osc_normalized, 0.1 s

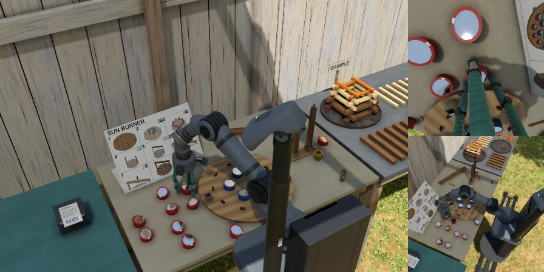R 625 135 16, -1 0 -100, 96 28 -1, 67. Base. Camera -670 672 1409, 71 -35 -62, -47 -88 -4

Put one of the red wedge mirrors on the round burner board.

[0.000, 0.001, 0.003, 0.008, -0.004, 0.000, 0.27, 0.000, 0.000, 0.000]
